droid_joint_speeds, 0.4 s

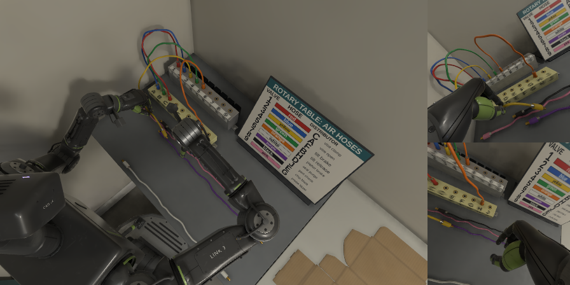R joints 84 28 -75 107 77 -100 101, 424 -42 173, -39 26 -88, 82 -33 -46, 12, tips 15 28 125, 15 66 126, 6 44 74, -10 40 66, -22 39 59. L joints 21 24 -6 126 31 -88 17, 487 194 142, 22 -18 -96, -95 17 -25, 0, tips 15 -38 126, 16 -54 126, 6 -45 63, -10 -43 56, -22 -42 51. Torso joints 456. Base. Camera 178 -307 1034, 35 23 -91, 57 -82 1

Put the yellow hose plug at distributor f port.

[0.01, -0.05, 0.01, -0.05, 0.06, -0.03, -0.03, 0.87, 0.000, 0.000, 0.000, 0.000, 0.000, 0.000, 0.000, 0.000, 0.000, 0.000, 0.000, 0.000, 0.000, 0.000, 0.000, -0.16, 0.13, 0.17, 0.17, 0.55, 0.34, -0.47, 0.99, 0.000, 0.000, 0.000, 0.000, 0.000, 0.000, 0.000, 0.000, 0.000, 0.000, 0.000, 0.000, 0.000, 0.000, 0.000, -0.001, 0.000, 0.000, 0.000]
